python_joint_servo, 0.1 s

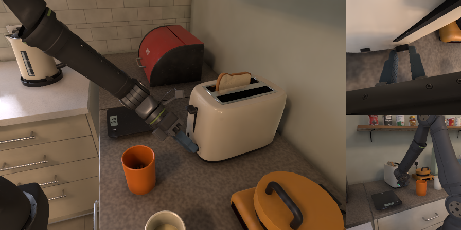R joints -20 28 112 -83 43 68, 539 29 42, 61 -49 -62, 7 -74 67, 23. Camera 368 -362 471, 23 77 -59, 96 -28 1
arm.servo_j([-0.348, 0.492, 1.948, -1.443, 0.745, 1.181])
arm.gripper.move(0.023)

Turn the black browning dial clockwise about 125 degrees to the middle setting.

arm.gripper.move(0.034)
